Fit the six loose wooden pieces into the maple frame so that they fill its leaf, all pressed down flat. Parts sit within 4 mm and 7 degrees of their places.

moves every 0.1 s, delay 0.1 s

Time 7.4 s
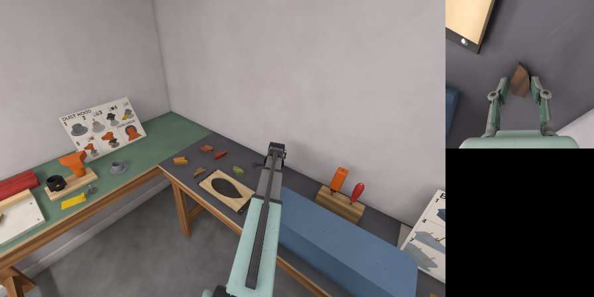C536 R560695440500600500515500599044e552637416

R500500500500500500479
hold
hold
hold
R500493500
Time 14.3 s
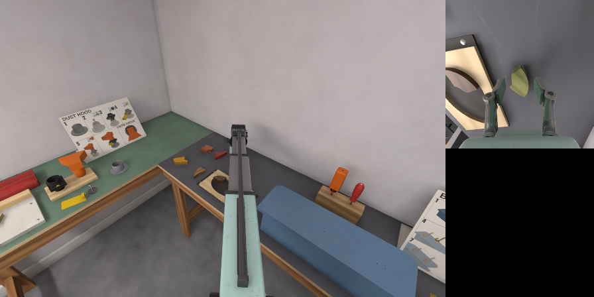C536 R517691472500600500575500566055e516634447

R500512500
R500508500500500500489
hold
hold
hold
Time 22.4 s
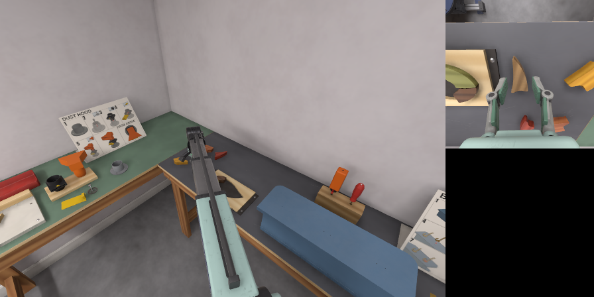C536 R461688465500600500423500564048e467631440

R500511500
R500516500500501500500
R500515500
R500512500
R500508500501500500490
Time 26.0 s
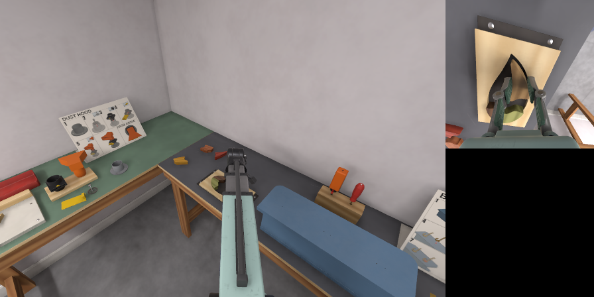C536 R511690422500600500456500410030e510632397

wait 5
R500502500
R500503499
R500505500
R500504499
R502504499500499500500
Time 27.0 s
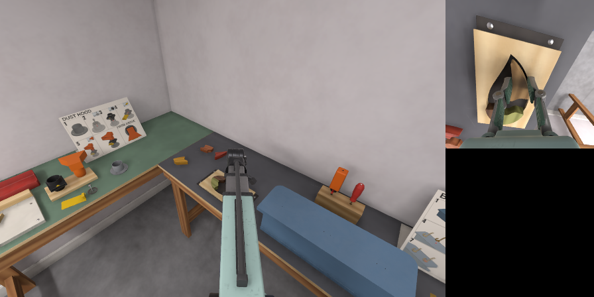C536 R511691422500600500456500410030e511633397

R503504498500498500500
R503504498500497500500
R502504498
R501505498
R501505499500499500500
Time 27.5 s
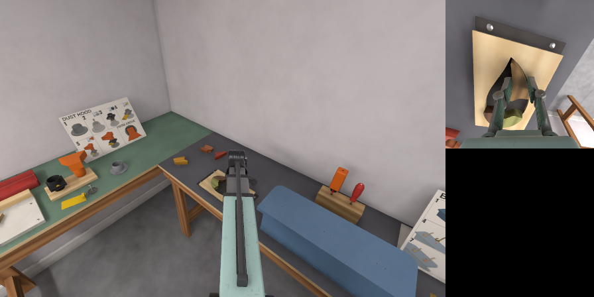C536 R512693421500600500458500409030e511634396

hold
R500500500500500500500
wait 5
R500500500500500500510
R500500500500500500508
hold
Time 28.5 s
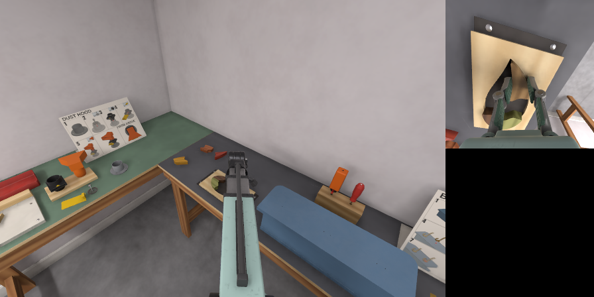C536 R513694421500600500459500409030e512635396

hold
R500499500
R499490501500501500500
R497478503500503500504
R486475513500513500500
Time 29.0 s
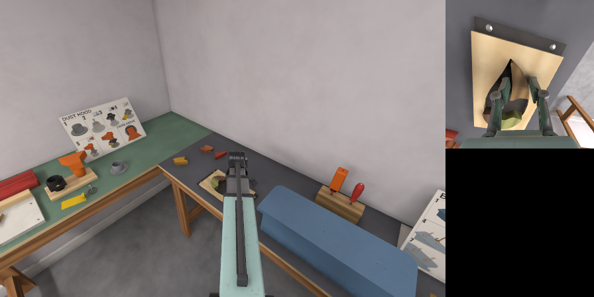C536 R512692421500600500458500409038e511632396

R472482525500527500507
R460492536500537500500
R454498540500542500503
R453500541500543500500
R454501541500544500503
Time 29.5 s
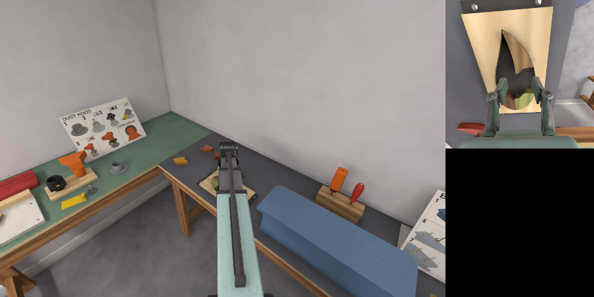C536 R498686434500600500423500437048e498628410

R454501541500544500500
R454501541500544500500
R453500541500543501500
R454500541501543501506
R454501541501544501500
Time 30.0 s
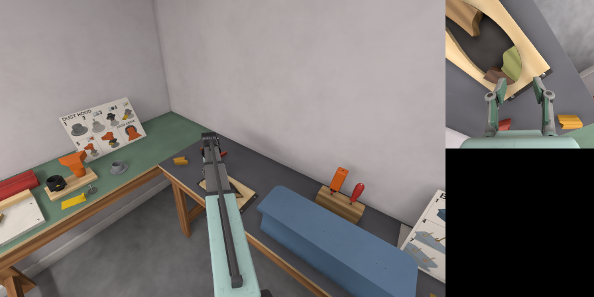C536 R478686452501600499400501498054e480629429

R454501541500544500500
R454501541500544500503
R453501541500543500506
R454500540501543500500
R454500540501543500503
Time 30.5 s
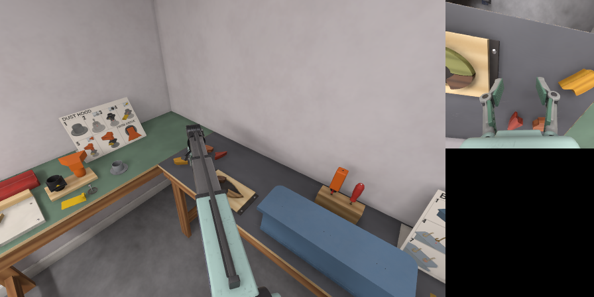C536 R457686470501600499420501560063e461629448

R454501541501544500500
R454501541500544501500
R457503539500541501500
R461505534500536501500
R473506523501526500500
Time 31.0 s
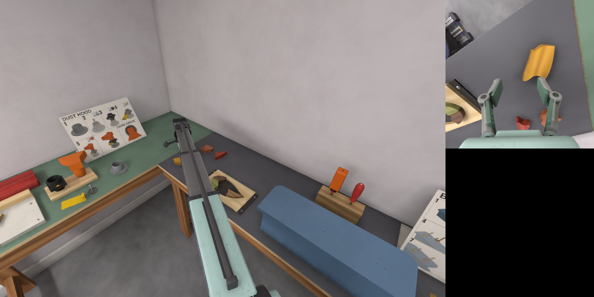C536 R438687488500600499473501596066e444630466

R486505512501514500503
R496503504
hold
hold
hold
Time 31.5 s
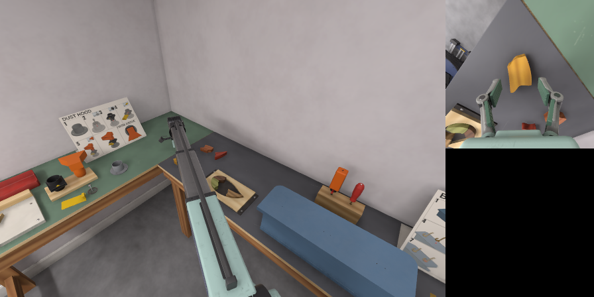C536 R432689492500600500490500600069e441631469

hold
hold
R500506500
R500513500500501500500
R500517501
R500517501
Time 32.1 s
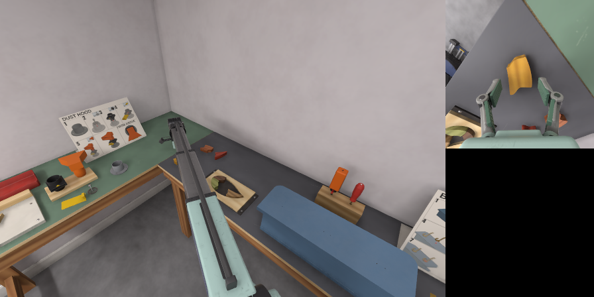C536 R432691492500600500490500600069e441633469

R500512501
R500508500500500500488
hold
hold
hold
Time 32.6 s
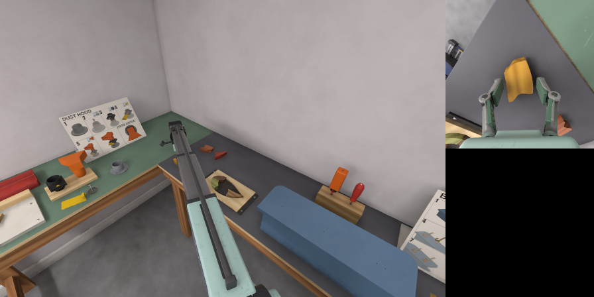C536 R433696493500600500491500600057e441637469

R500500500500500500479
hold
hold
hold
R500498500
R500487500
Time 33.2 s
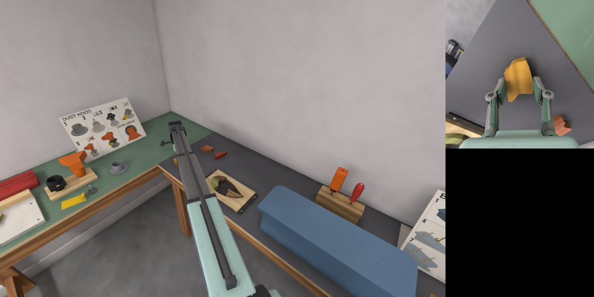C536 R433696493500600500491500600049e441637469

R502475498500498500500
R510467490500489500500
R521467480500479500500
R532478469499469500500
R539488462499462500500
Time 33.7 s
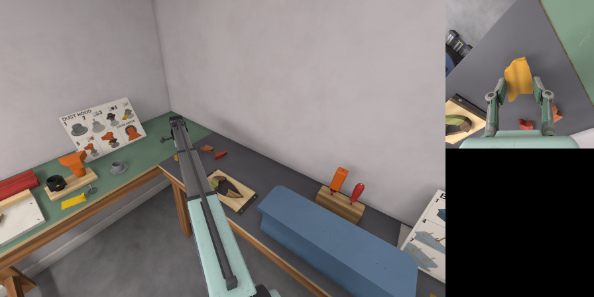C536 R438684487500600500470500595049e446627463

R542497459499458500500
R543500458500457500500
R543500458500457500500
R543500459500457500500
R543500459500456500500
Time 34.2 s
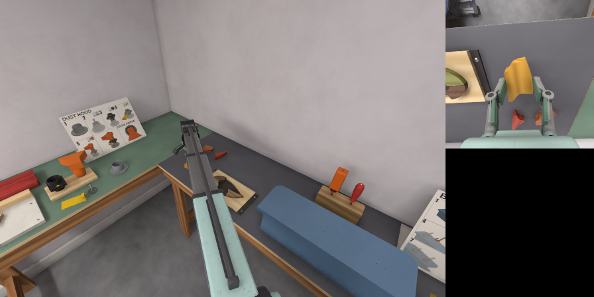C536 R457683469500600500419500558049e464626444

R543500459500456500500
R543500458500456500500
R543499458500457499500
R543499458500457499500
R543499459500457499500
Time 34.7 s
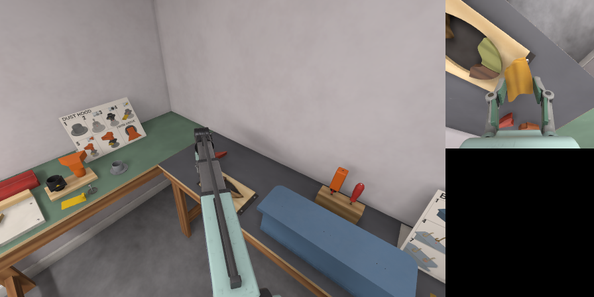C536 R474683452500600500400500502049e477626429

R543500459499456500500
R542501460499457500500
R537507464499463500500
R529513472500471499500
R517513483500482499500
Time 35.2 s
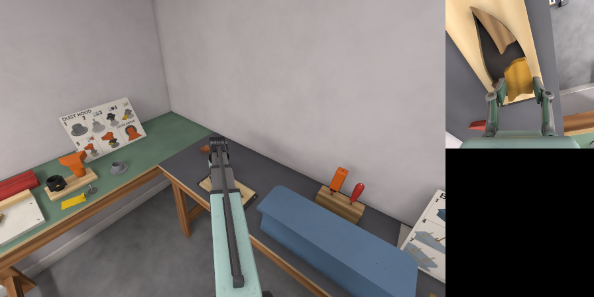C536 R493685434499600500420499440049e496628409

R508508493
hold
R500501500
hold
hold
hold
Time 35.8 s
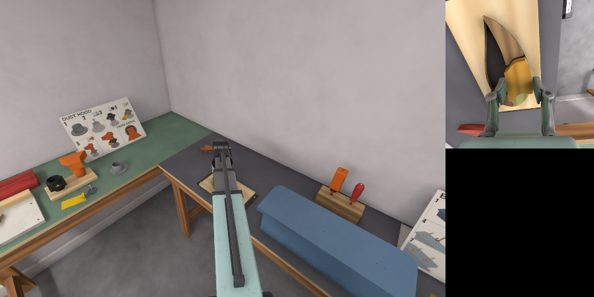C536 R495687432500600500425500434049e497629407

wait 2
R500501500
R500502501500499500500
R500504501
R500505500
R500506500
R500507500
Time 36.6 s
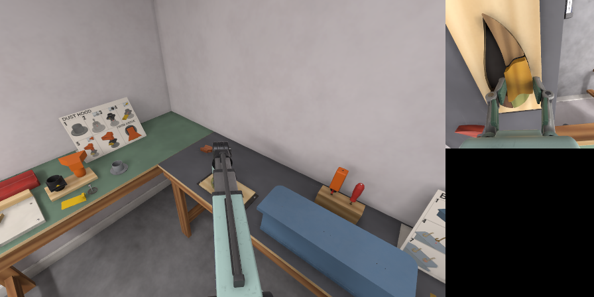C536 R495689432500600500425500434049e497631407

R500507500
R500507500
R500506500
R500506500
R500507500
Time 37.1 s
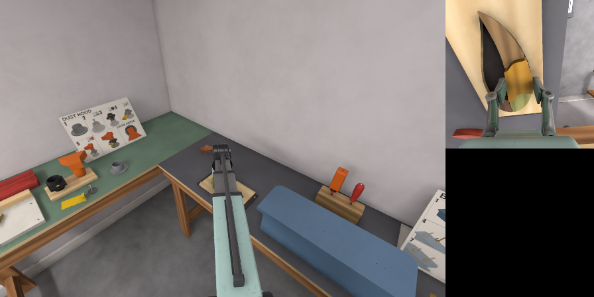C536 R495692432500600500425500434049e497634407

R500507500
R500507500
hold
hold
R500502500500500500510
R500502500500500500508
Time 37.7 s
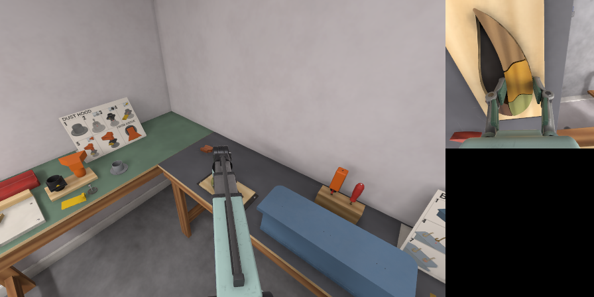C536 R495694432500600500425500434049e497635407

hold
hold
R500497500
R500487501500499500500
R500477505500497500500
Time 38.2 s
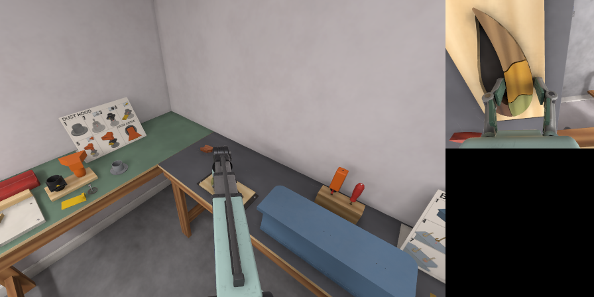C536 R495693432500600500425500433057e497635407

R499475520500488500500
R497480538500479500500
R496489554500470500500
R495496561500466500503
R496500564500465500500
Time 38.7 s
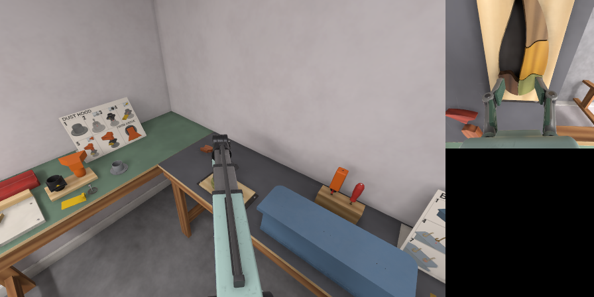C536 R494686448500600500450500413057e496628423

R496501564500464500500
R496501564500464500500
R495501563501464500500
R495501563501465500500
R495501563501464500500
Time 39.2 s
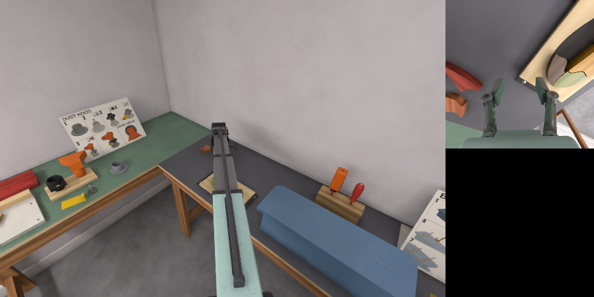C536 R492686474500600500497500400060e494629446

R496501563500464500503
R496501563500465500500
R496503558500468500500
R496505549500472501500
R497506532500481501500
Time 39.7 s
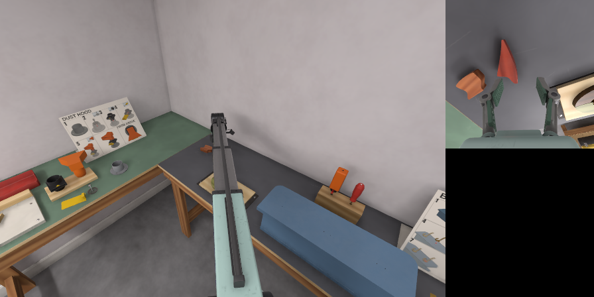C536 R490687503500600499552499414063e492630478

R499505516
R500503504501497500500
hold
hold
hold
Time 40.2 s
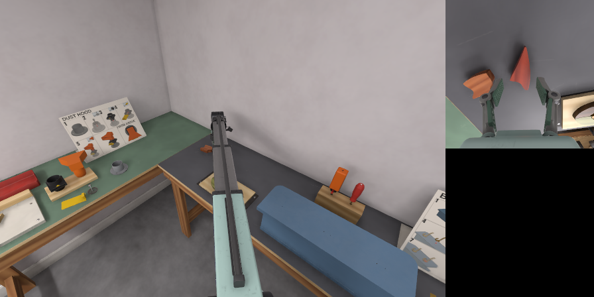C536 R490688507500600500559500419063e492631482

R500505500
R501510500
R501514500500501500500
R501513500
R500510500
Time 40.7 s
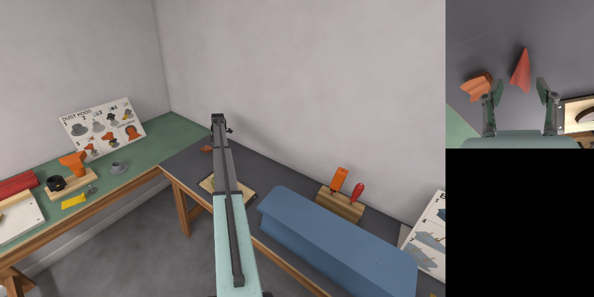C536 R490692507500600500558500419063e492633482

R500506500500500500489
R500503500
hold
hold
R500500500500500500479
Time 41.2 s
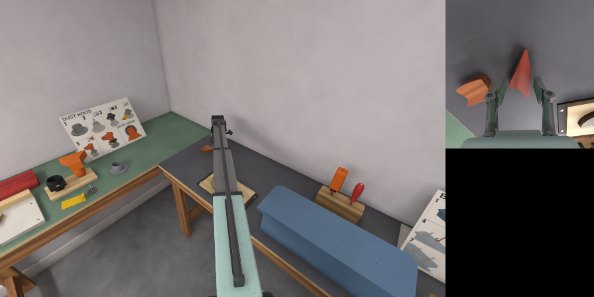C536 R490694507500600500558500419052e492636482

hold
hold
hold
R500498500
R500487500
R501474497500502500500
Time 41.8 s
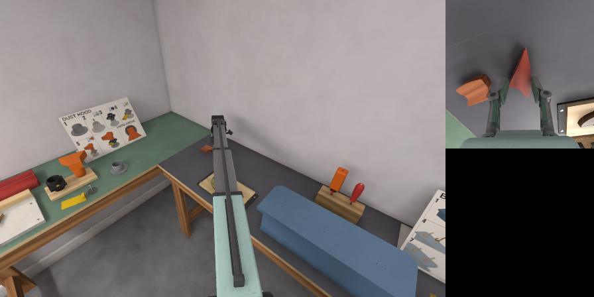C536 R490694507500600500558500419044e492635482

R505466483500508500500
R510468467500516500500
R515479450500525500500
R517489440500530500500
R519498435500533500500
